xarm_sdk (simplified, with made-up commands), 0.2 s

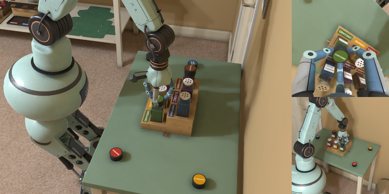R 361 -189 130, 0 0 -100, 21 98 0, 39, tips 0 -27 146, 23 14 146, -25 13 146. Base. Camera 318 -1093 954, 0 74 -67, 100 0 0
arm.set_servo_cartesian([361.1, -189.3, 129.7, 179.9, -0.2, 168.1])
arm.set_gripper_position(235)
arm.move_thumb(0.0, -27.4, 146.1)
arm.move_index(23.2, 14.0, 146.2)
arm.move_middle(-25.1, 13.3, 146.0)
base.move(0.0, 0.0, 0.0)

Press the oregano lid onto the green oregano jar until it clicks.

arm.set_servo_cartesian([360.9, -189.2, 122.6, 179.9, -0.3, 168.1])
arm.set_gripper_position(140)
arm.move_thumb(0.0, -0.9, 133.1)
arm.move_index(-8.3, -5.0, 126.7)
arm.move_middle(6.9, -4.7, 126.6)
